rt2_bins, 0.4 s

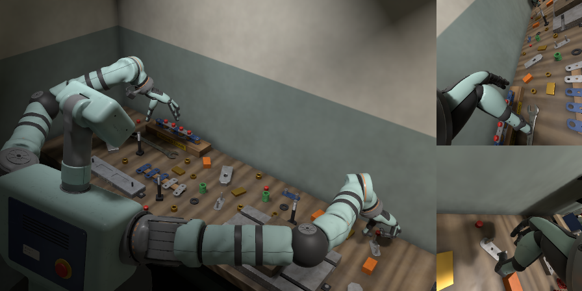R 548 -654 47, -1 -1 -100, 38 -93 0, 25, tips 13 13 91, 13 65 92, 6 37 63. L 610 109 175, 0 -2 -100, -59 81 -1, 81, tips 13 10 103, 18 -89 104, 3 -90 105. Base. Camera -497 -643 942, 75 37 -55, 46 -89 4

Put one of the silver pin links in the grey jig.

0 128 128 123 128 128 128 191 128 131 127 128 125 128 128 129 127 130 130 127 129 128 125 0 128 128 128 128 128 128 128 128 128 128 128 128
